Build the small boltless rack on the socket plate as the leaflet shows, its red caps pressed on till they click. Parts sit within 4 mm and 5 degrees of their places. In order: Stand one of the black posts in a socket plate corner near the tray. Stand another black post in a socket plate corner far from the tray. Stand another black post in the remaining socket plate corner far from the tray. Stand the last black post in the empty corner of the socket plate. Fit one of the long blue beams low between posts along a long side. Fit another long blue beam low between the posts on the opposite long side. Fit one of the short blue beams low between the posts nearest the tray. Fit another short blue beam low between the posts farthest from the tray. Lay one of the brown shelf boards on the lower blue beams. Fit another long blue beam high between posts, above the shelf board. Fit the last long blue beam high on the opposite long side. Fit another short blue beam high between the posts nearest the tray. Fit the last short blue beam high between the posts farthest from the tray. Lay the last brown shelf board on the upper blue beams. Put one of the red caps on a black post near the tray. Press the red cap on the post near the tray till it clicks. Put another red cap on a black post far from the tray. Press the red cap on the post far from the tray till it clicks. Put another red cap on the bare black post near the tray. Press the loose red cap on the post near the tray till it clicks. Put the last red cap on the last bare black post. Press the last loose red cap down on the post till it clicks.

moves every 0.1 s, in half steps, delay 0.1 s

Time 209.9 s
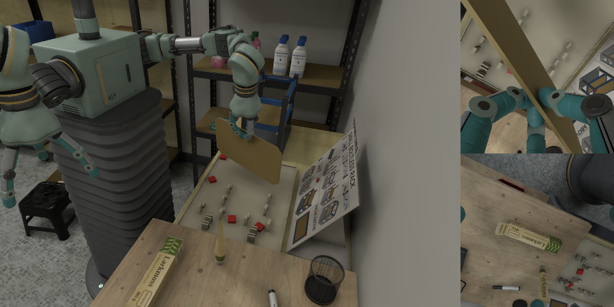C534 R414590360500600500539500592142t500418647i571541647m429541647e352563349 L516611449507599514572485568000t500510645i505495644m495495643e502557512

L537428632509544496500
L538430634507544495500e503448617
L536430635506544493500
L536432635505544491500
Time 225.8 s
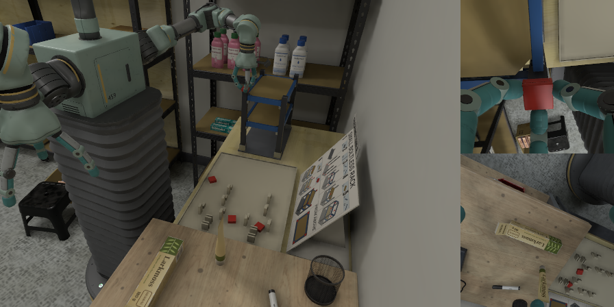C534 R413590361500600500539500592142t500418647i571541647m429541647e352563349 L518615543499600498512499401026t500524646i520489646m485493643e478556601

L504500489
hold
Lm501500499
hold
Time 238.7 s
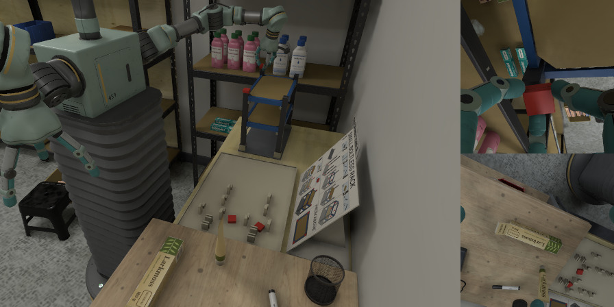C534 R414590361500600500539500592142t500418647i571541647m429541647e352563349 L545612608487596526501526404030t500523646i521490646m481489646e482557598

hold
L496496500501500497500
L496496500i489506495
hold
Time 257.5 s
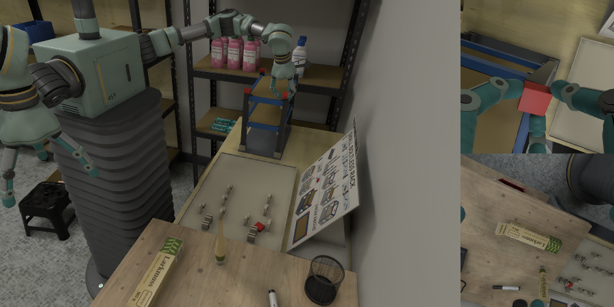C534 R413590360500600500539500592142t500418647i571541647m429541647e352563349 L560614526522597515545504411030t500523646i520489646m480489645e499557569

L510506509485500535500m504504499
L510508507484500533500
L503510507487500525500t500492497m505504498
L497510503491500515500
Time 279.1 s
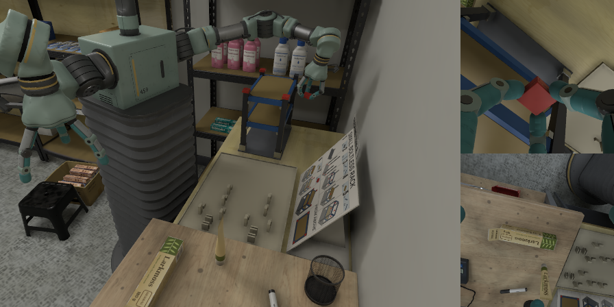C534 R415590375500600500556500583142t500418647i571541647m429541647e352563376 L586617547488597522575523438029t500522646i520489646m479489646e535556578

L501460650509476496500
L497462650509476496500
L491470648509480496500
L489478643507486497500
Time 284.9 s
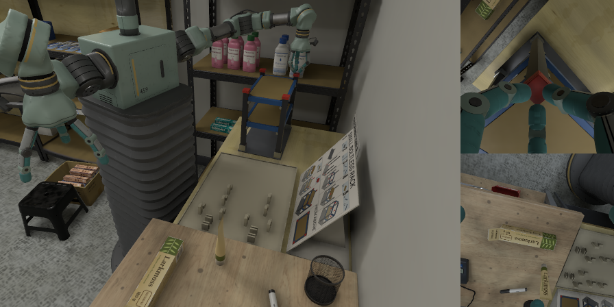C534 R415590375500600500556500583142t500418647i571541647m429541647e352563376 L584611595501600500585499447011t500514645i512493644m489493645e516565611

Lt500493497i492505496m509505496
Lt500489494i486508491m514508491
L496496502t500502501i502499501m498499501
Lt500497499i495502498m505503497
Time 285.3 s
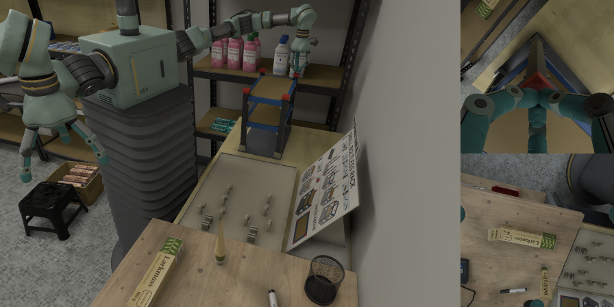C534 R415590375500600500556500583142t500418647i571541647m429541647e352563376 L584611595501600500585499447001t500510644i507496643m493497643e516565611

Lt500504504i504497505m496497504
L496500502t500501501i501499501m500500501
L496506500t500503502i503498503m496497503
L496510500t500501501
L497512499
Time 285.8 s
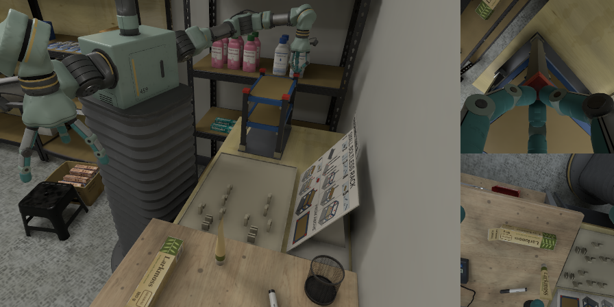C534 R415590375500600500556500583142t500418647i571541647m429541647e352563376 L584612595501600500585499447005t500512646i509495646m491495646e516565612

L498514501
L496518502
L497522503
L498524505i501500501
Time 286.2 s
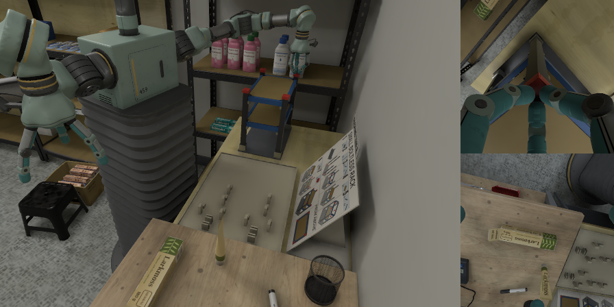C534 R414590375500600500556500583142t500418647i571541647m429541647e352563376 L584613595502600500585499447007t500511646i510494646m490494646e516566612

L499528507
L499530507t500501501
hold
L500532509t500502501i502500502m498500502
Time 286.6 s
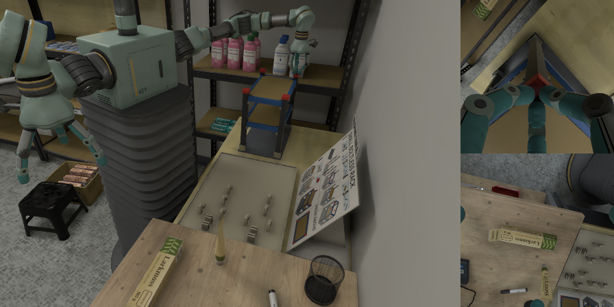C534 R414590374500600500556500583142t500418647i571541647m429541647e352563376 L584613594502600500585498447007t500511646i510494646m490494646e516566612

hold
hold
hold
L499506512t500511501i510495502m490495502
L497480508500502504500t500509501i509496502m491496502
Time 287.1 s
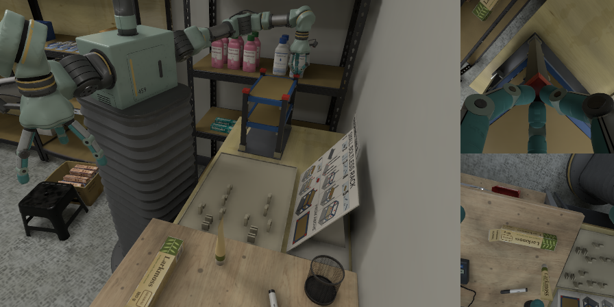C534 R414590374500600500556500583142t500418647i571541647m429541647e352562376 L584613594502600500585499447007t500512646i510495646m490495646e516565611

L488446488506520508500t500519501i518490502m482490502
L475418459510540513500t500519500i520488500m480488500
L452414421516558517500t500521499i520488499m480488499
L435430393517566519500i513492499m487492499
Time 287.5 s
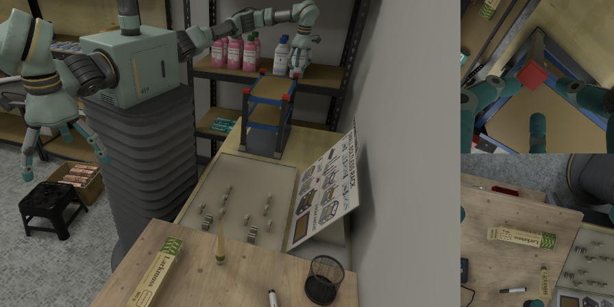C534 R415590376499600500556500583142t500418647i571541647m429541647e352563376 L581602589495600505573507432054t500535647i531483647m469483647e518559608

L425448376517568519500
L424462374514568518500
L424472374514566518500
L423478376514566516500
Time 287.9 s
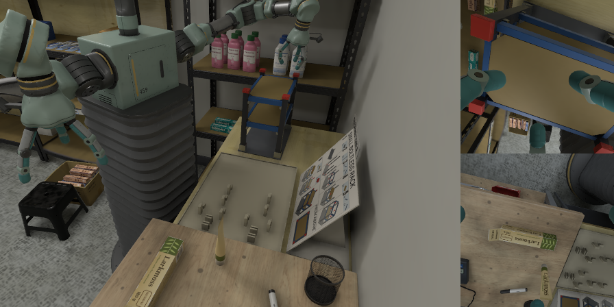C534 R414590375500600500556500583142t500418647i571541647m429541647e352563376 L568595567490598519537522410070t500543646i537479647m463479647e521549601

L421482375513568514500
L421482375510570513500
L418482374509572509500
L416482375508572508500
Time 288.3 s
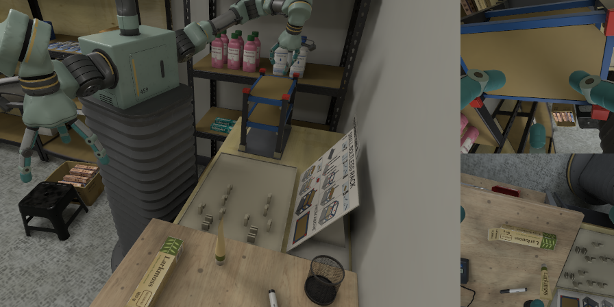C534 R415590375500600500556500583142t500418647i571541647m429541647e352563376 L554592545494595531494531405070t500543646i537479647m463479647e525541589

L414484376506576504500
L413484377504578500500
L412484379503582497500
L411484382499586494500
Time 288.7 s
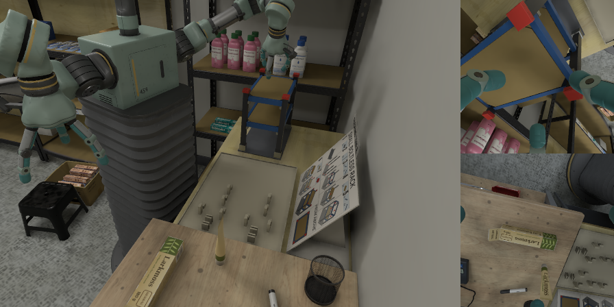C534 R415590375500600500556500583142t500418647i571541647m429541647e352563376 L540589522510593535451535420070t500543646i537479647m463479647e529534572

L408482386497590488500
L407480388495594483500
L407478393492594477500
L412476399489588476500e486470410
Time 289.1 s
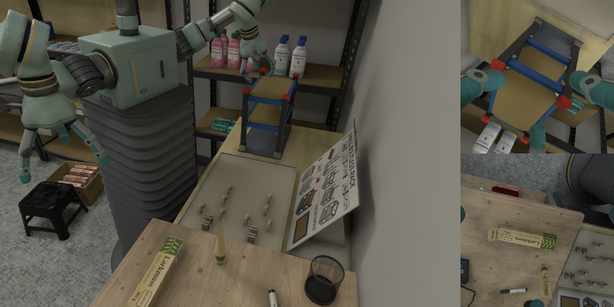C534 R414590375500600500556500583142t500418647i571541647m429541647e352563376 L524586502536591521419541458070t500543646i537479647m463479647e528526555

L427478414491570480500
L447482436492550486500
L471490465495528493500
L489494485497512497500
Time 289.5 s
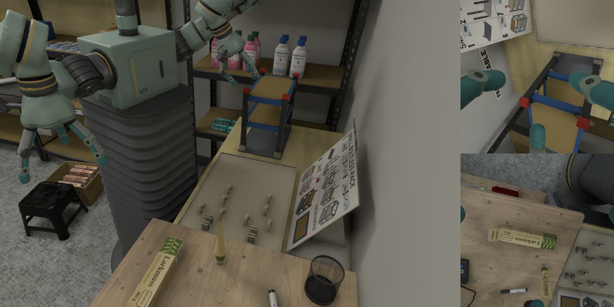C534 R414590375500600500556500583142t500418647i571541647m429541647e352563376 L514583488549587503414549485070t500543646i537479647m463479647e526523545

hold
hold
hold
hold
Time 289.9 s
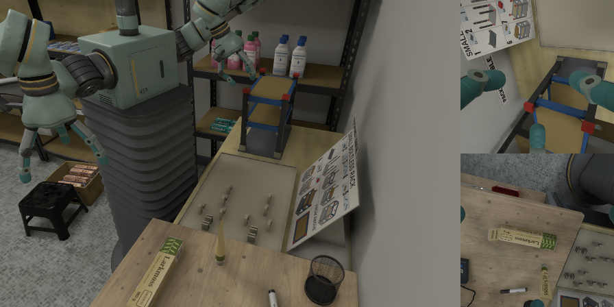C534 R415590375500600500556500583142t500418647i571541647m429541647e352563376 L514583487549587501414549487070t500543646i537479647m463479647e525522543

hold
L500498504
L501500506
hold
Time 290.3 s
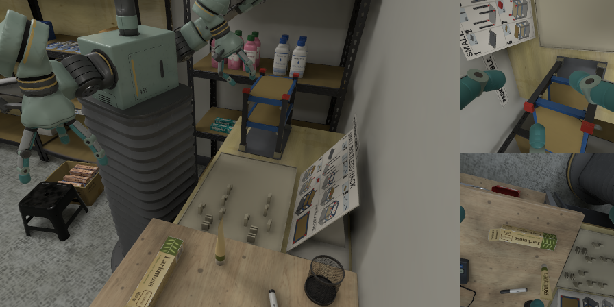C534 R414590375500600500556500583142t500418647i571541647m429541647e352563376 L514583487549587501414549487070t500543646i537479647m463479647e525522543

hold
hold
hold
hold
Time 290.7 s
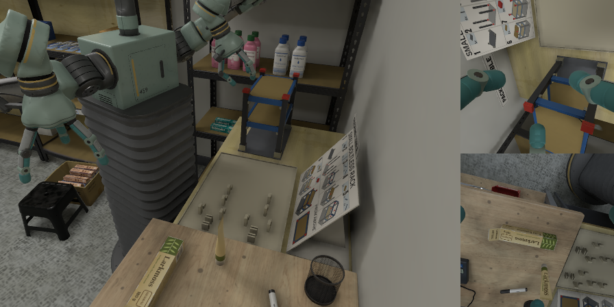C534 R415590375500600500556500583142t500418647i571541647m429541647e352563376 L514583487549587501414549487070t500543646i537479647m463479647e525522543

hold
hold
hold
hold
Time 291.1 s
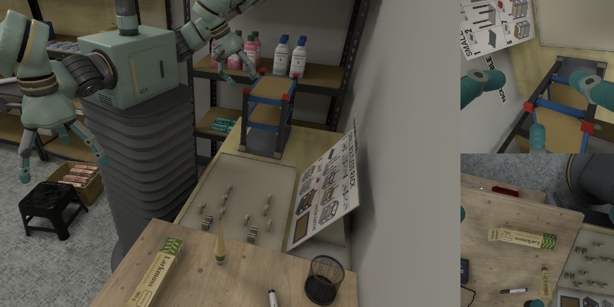C534 R414590375500600500556500583142t500418647i571541647m429541647e352563376 L514583487549587501414549487070t500543646i537479647m463479647e525522543

hold
